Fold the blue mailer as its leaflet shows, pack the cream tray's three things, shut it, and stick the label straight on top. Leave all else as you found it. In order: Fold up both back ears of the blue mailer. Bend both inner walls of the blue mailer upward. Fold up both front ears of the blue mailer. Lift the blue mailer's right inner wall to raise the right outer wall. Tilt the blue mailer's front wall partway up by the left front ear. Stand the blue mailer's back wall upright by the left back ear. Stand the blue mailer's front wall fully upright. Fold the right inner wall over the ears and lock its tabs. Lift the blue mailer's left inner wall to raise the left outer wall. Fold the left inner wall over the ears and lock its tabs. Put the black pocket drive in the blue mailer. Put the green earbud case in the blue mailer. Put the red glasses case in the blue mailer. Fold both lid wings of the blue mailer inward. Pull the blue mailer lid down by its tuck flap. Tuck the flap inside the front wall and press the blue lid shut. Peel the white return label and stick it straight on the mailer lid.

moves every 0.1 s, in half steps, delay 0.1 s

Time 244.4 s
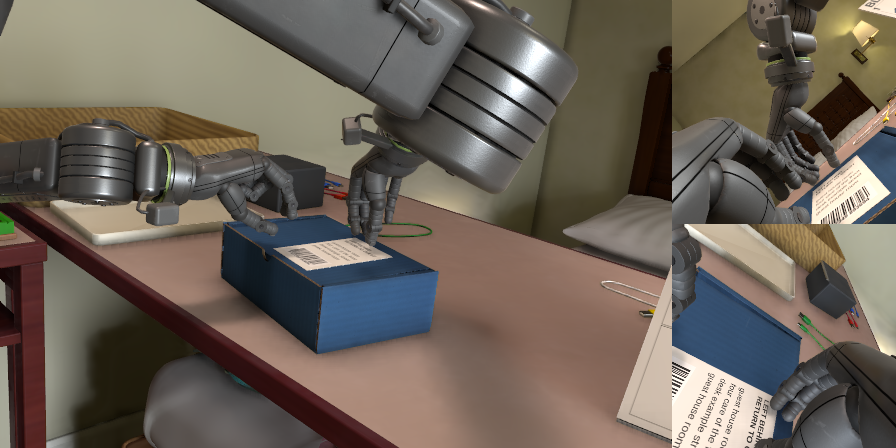C516 R510557452500600500468500595023t513521605i518556605m503557606r490556602l477558592e520508356 L485551444559573536438569462013t513473605i520448605m506448605r492466555l482468550e378547455

R438512460t500502499 L436452604497512508500e425420612
R464522475 L446454620497508508500e431404613
R482526487 L453456626497508508500e432392606
R493518495 L455456628497506508500e432382597
R496506497 L455456624497506508500e436376584
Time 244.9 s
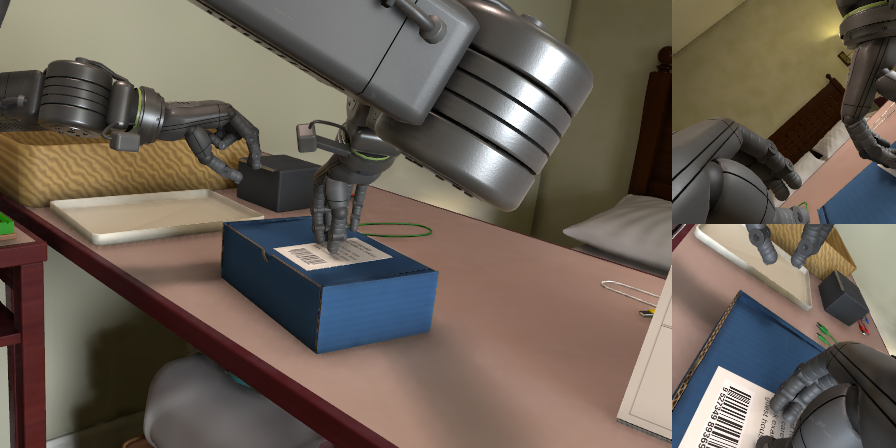C516 R502561447500600500469500595020t513523604i518555605m503556605r490556602l477558592e520510352 L473543467557577529432564466013t513473605i520448605m506448605r492466555l482468550e362528477

R498488498 L460460607497504506500e446386563
R495474495 L469468582497504504500
R473470481 L481478549
R450480464
R444498459 L497496508
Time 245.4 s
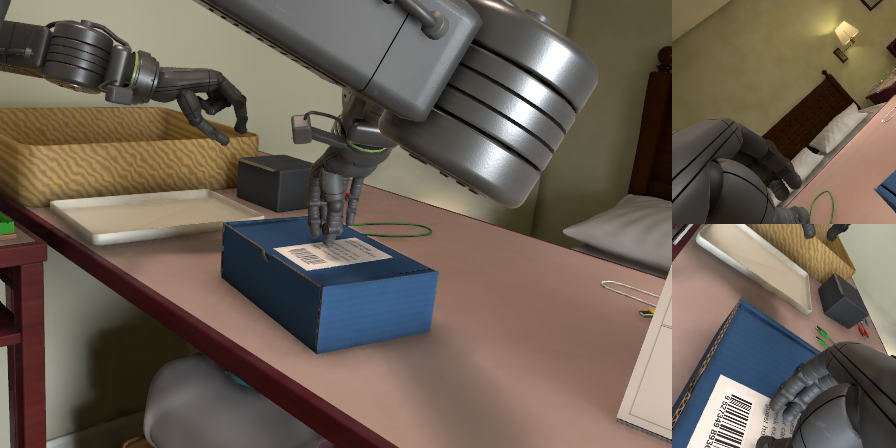C516 R499557445500600500469500595020t513523604i518555605m503556605r490556602l477558592e520509350 L467537483556579526429562466013t513473605i520448605m506448605r492466555l482468550e354510486

R453514467
R471522481
R488524490
R495518495
hold
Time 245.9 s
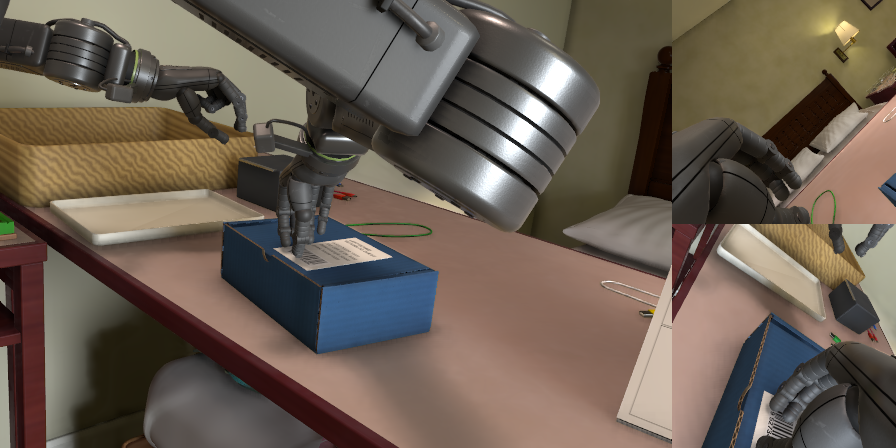C516 R493561441500600500469500595020t513523604i518555605m503556605r490556602l477558592e519512347 L467537483556579526429562466013t513473605i520448605m506448605r492466555l482468550e354510486

L499498496
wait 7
Ri499501500
hold
hold
R500480498t500494501i500507500m500508501r500506500l500506499 Lt500505500i500495500m500495500
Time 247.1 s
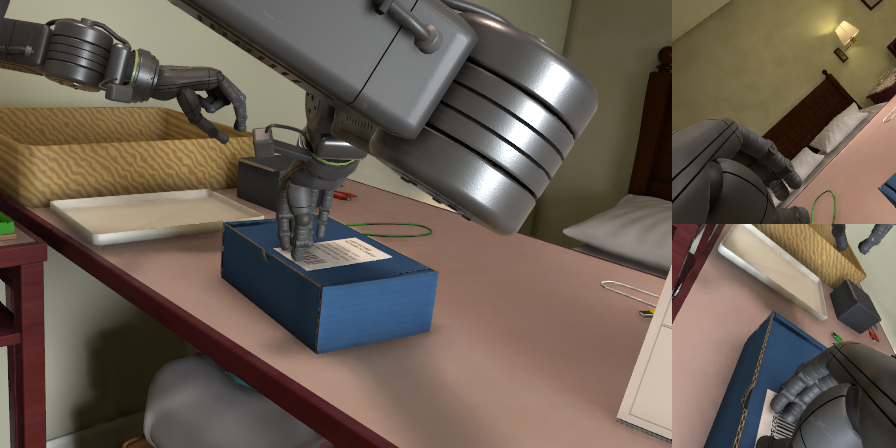C516 R493561441500600500469500595020t513523604i517556605m503555605r490556602l477558592e519512347 L467537483556579526429562466013t513473605i520448605m506448605r492466555l482468550e354510486

R501458494t500488500i500515499m500515500r500512500l500511500 Lt500511500i500489500m500489500
R511432484502506498500t500484500i500517500m500516500r500512500l500516500 Lt500515500i500485500m500484500
R522420467504512499500t500482500i500517500m500516500r500515500l501514499 Lt500518500i500483500m500482500
R541428440506524499500t500482500i500516500m500516500r500517500l501513496 Lt500518500i500482500m500482500
R560446417508532499500t500482499i500514499m500517500r500517500l501510496 L499500496t500519500i500482500m500482500
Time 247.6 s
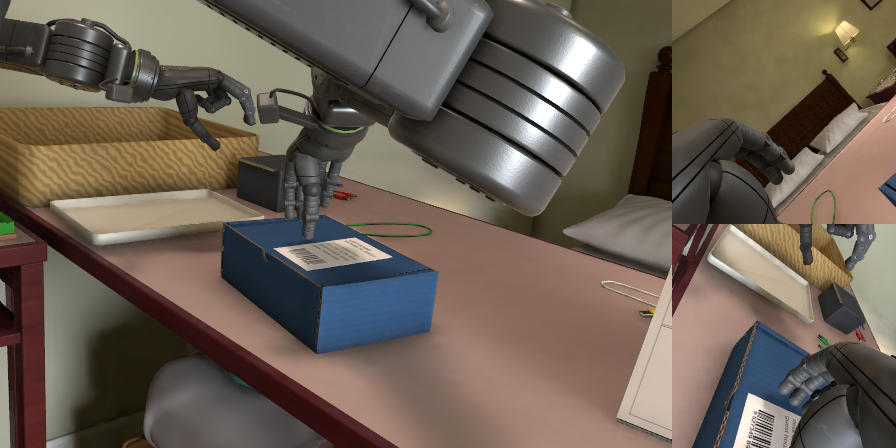C516 R496549437501600502474499597065t513501605i517579605m503578606r490576603l477577591e522507342 L467537483556579526429562466054t512494605i520427606m506427606r492466555l482468550e354510486

R571462401510538500500 Lt500517498i500485499m500484500
R576468396510540500500i500505499r500507499l499506497
R576472394510542500500r500504499l499506497 Li500496499
R576472394510542500500e474446373
R576474394510542500500
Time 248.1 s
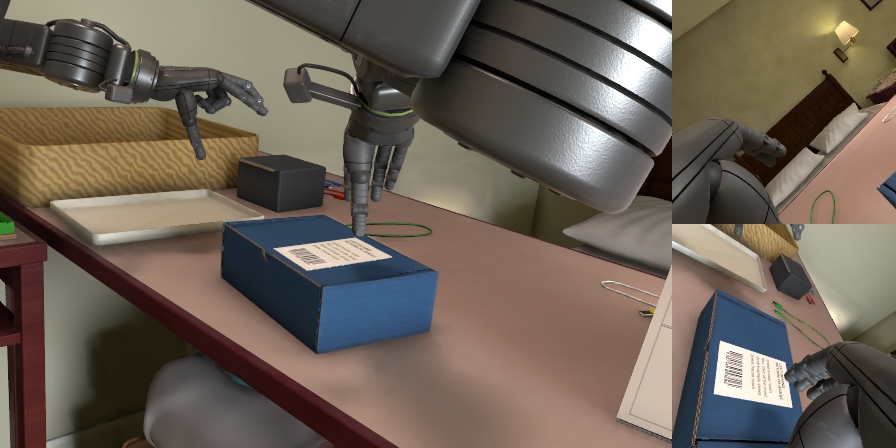C516 R511543417502600509502491600080t513490603i517589604m503590606r490589602l477587586e519500315 L467537483556579526429562466081t512510603i520411604m506411606r492466555l482468550e354510486

R576472394510542500500
R576472394510542500500
R573474397510540500500
R562476414508534499500
R547482433506526499500 L498498500
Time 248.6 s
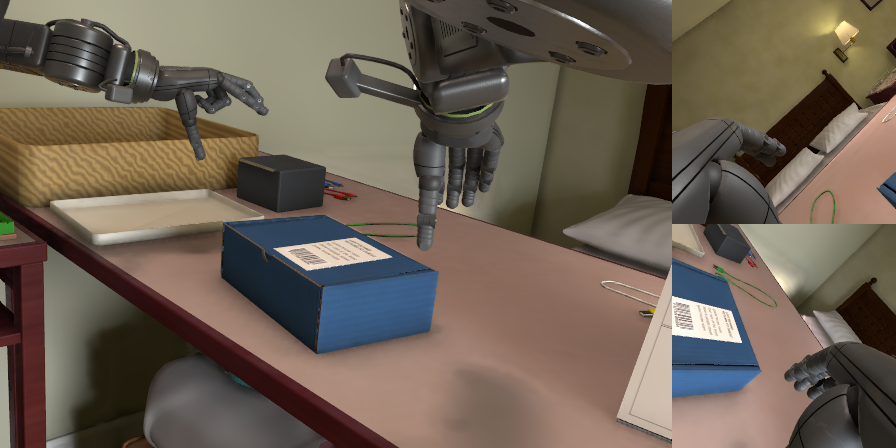C516 R526537396505599515530484594080t513489603i517589604m503590606r490590602l477588585e510486294 L467537483556579526429562466081t512510603i520411604m506411606r492466555l482468550e354510486

R528488458
hold
hold
R500500498500502500500
hold
hold
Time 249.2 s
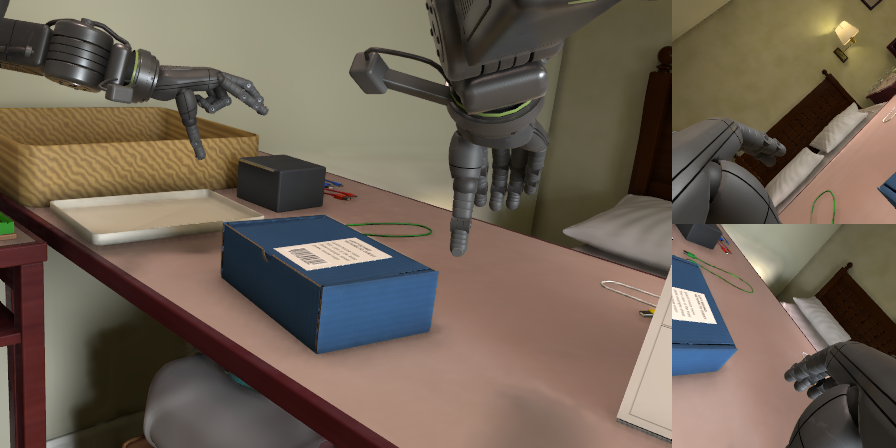C516 R530536391507598516537482591080t513489603i517589604m503590606r490590602l477588585e507483290 L468537483556579526429562466081t512510603i520411604m506411606r492466555l482468550e354510486

hold
hold
hold
hold
hold
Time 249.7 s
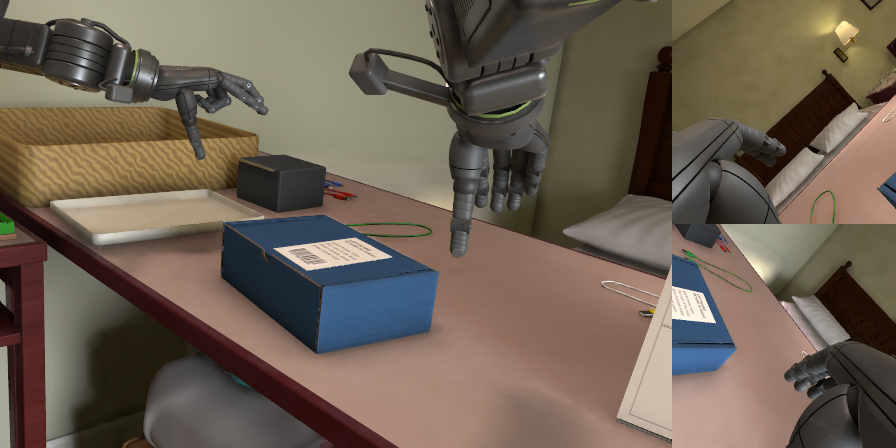C516 R530536391507598516537482591080t513489603i517589604m503590606r490590602l477588585e507483290 L467537483556579526429562466081t512510603i520411604m506411606r492466555l482468550e354510486

hold
hold
R498498500
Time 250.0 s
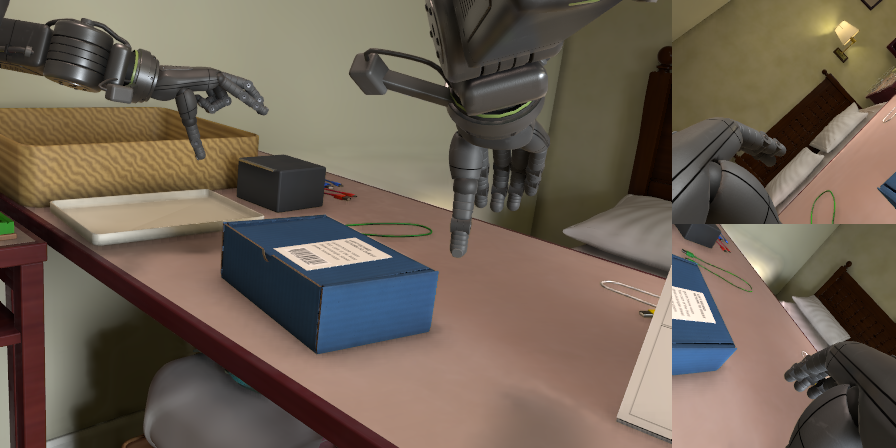C516 R530536391507598516537482591080t513489603i517589604m503590606r490590602l477588585e507483290 L467537483556579526429562466081t512510603i520411604m506411606r492466555l482468550e354510486

hold
hold
hold
hold
hold
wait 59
done
